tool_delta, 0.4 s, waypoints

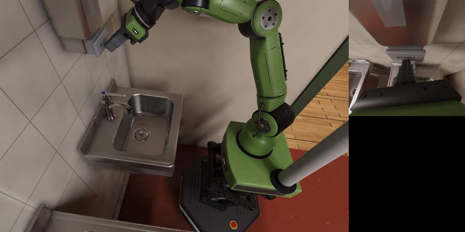R -173 315 519, -76 65 -8, -10 0 99, 0. Camera 1538, 5 78 63, 100 -6 0

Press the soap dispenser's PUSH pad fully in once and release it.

R512504513499500499500
